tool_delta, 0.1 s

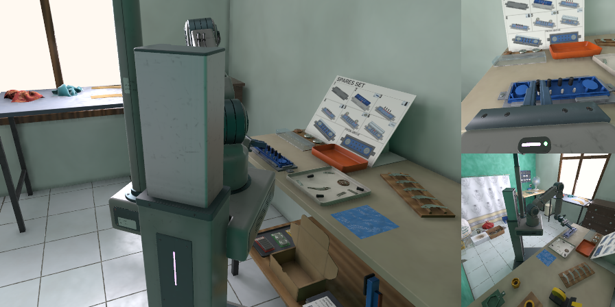R 138 488 1214, 88 29 39, 40 0 -92, 8. Base. Camera 533, 1 40 92, 100 -2 0

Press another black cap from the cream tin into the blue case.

R491499503500500500499
